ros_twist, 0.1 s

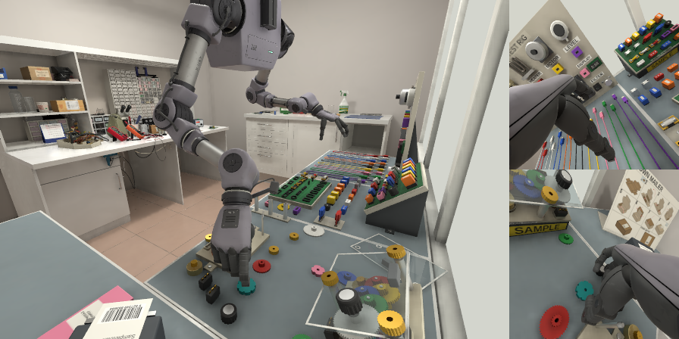R 348 -515 41, 8 3 -100, 42 -91 0, 28, tips 15 17 108, 24 76 110, 5 44 74, -11 40 66, -27 37 59. L 290 320 189, 24 0 -97, -97 0 -24, 96, tips 15 12 123, 26 -105 124, 5 -106 125, -16 -106 122, -40 -102 103. Base. Camera 576 -824 391, -52 80 -31, 84 54 -1

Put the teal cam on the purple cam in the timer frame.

right_twist: {linear: {x: -0.003, y: -0.014, z: -0.110}, angular: {x: 0.00, y: 0.00, z: 0.00}}
right_gripper: {position: 0.028}
right_thumb: {thumb_x: 0.000, thumb_y: 0.000, thumb_z: 0.000}
right_index: {index_x: 0.000, index_y: 0.000, index_z: 0.000}
right_middle: {middle_x: 0.000, middle_y: 0.000, middle_z: 0.000}
right_ring: {ring_x: 0.000, ring_y: 0.000, ring_z: 0.000}
right_little: {little_x: 0.000, little_y: 0.000, little_z: 0.000}
left_twist: {linear: {x: 0.000, y: 0.000, z: 0.000}, angular: {x: 0.00, y: 0.00, z: 0.00}}
left_gripper: {position: 0.096}
left_thumb: {thumb_x: 0.000, thumb_y: 0.000, thumb_z: 0.000}
left_index: {index_x: 0.000, index_y: 0.000, index_z: 0.000}
left_middle: {middle_x: 0.000, middle_y: 0.000, middle_z: 0.000}
left_ring: {ring_x: 0.000, ring_y: 0.000, ring_z: 0.000}
left_little: {little_x: 0.000, little_y: 0.000, little_z: 0.000}
cmd_vel: {linear: {x: 0.000, y: 0.000}, angular: {z: 0.00}}
